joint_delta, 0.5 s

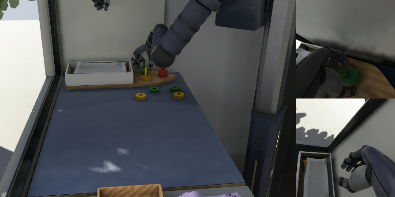R joints 93 -17 -84 49 57 -77 61, 623 195 1293, 0 0 -100, 99 13 0, 20, tips 15 29 124, 21 64 125, 4 65 125, -13 65 121, -28 66 109. L joints 30 17 -59 96 2 -78 60, 512 27 990, 0 0 -100, -100 1 0, 59, tips 15 -10 125, 24 -83 125, 7 -83 125, -10 -40 66, -21 -40 59. Torso joints 935. Base. Camera -416 1414 1544, 50 -77 -40, -84 -55 1

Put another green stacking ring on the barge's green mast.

R500500500500500500500499t500500500i500500500m500500500r500500500l500500500 L531503510555532428487505t500502500i500497500m500497500r500500500l500500500 B500500500
